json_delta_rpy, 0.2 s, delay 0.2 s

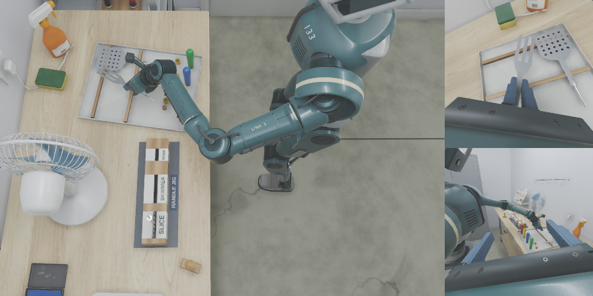R 275 -286 1283, 27 96 -7, 93 -25 27, 110. L 648 143 976, 66 -2 -75, -38 -88 -30, 11. Base. Camera 267 732 2235, 3 -32 -95, -99 -17 3

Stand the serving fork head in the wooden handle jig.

{"left": {"position": {"x": -9.0, "y": 11.4, "z": 8.9}, "rotation": {"roll": 4.4, "pitch": 0.3, "yaw": -6.3}, "grip": 0.00}}
